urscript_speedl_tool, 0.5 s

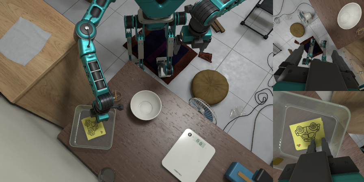R -193 1002 217, -31 94 -12, -35 1 94, 22. L 209 716 433, 0 100 0, -100 0 -9, 94. Camera 1024, 0 94 34, 100 0 0

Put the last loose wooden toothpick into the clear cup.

speedl(in_tool([-0.011, 0.002, -0.004, -0.20, -0.02, 0.56]), a=5) # right
rq_move(195) # right
speedl(in_tool([0.000, 0.000, 0.000, 0.00, 0.00, 0.00]), a=5) # left
rq_move(0) # left
